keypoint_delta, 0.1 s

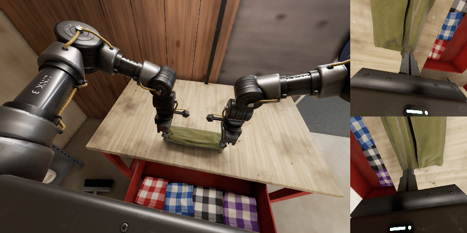R 217 547 294, -1 100 -8, 18 8 98, 2. L -42 544 342, -1 100 -9, -18 -9 -98, 2. Base. Camera 1456, 0 77 64, 100 0 0

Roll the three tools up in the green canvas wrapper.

R504495518497497489499500497 L504496518497497489499500497 B500500500
